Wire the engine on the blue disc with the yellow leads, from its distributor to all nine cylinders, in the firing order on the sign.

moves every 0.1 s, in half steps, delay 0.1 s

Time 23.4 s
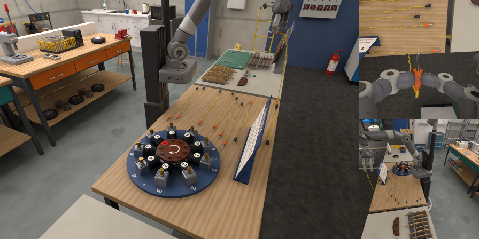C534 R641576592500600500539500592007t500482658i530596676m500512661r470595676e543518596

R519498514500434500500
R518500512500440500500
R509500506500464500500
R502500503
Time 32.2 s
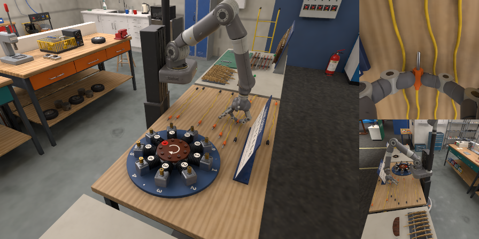C534 R592698541498600501418497557007t500482658i530615665m500512660r470610668e553539544

R521432532i500498501r500493504
R523430535499500498500t500506497i500497502m500491495e472454538
R524426537499502498500i500499501m500490495r500495503e472454540
R526422543i500501500r500493503e468456538
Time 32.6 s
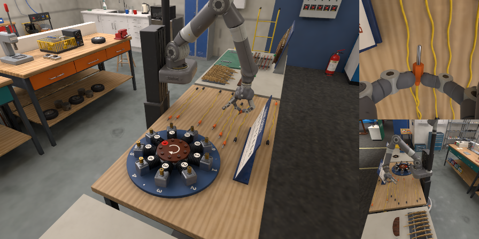C534 R597683549500600500418500558007t500482658i530608670m500512660r470603672e547529553

R527418544e465460538
R531414547i500499500r500494503e464462540
R532412548
R532410551500502500500
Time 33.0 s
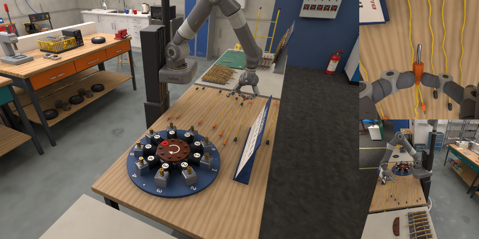C534 R604664559500600500418500558007t500482658i530605672m500512660r470596675e539520562

R533410553
R531412554
R534414554
R538416557503502501500
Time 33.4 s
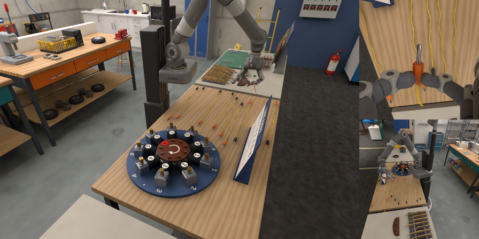C534 R611644571500600499419501558007t500482658i530602674m500512660r470596676e532514570

R540420560
R542426566500502500500
R544430569
R547436574
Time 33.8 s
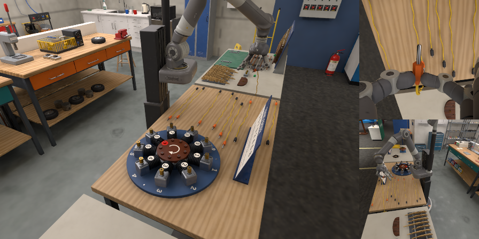C534 R620626586500600500420500560007t500482658i530602674m500512660r470596676e532513576

R550440575500502500500
R552444574
R550446575500502500500
R548448576
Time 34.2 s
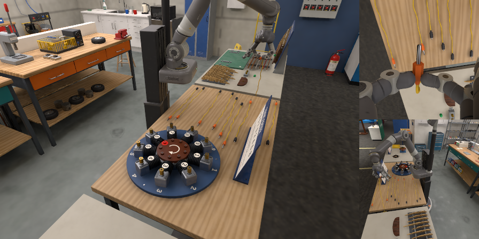C534 R631613603500600499421500561007t500482658i530602674m500512660r470596676e539516580

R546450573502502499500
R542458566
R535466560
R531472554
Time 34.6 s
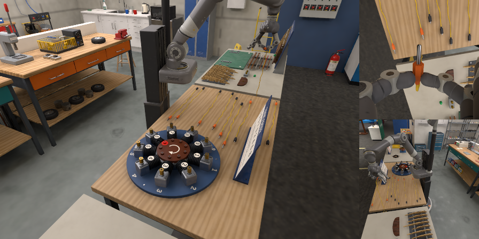C534 R641604618500600500421500562007t500482658i530602674m500512661r470596676e548521585

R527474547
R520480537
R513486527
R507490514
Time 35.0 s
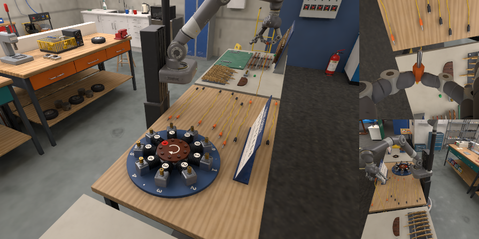C534 R645600627500600500421500562007t500482658i530602674m500513661r470596676e554525590

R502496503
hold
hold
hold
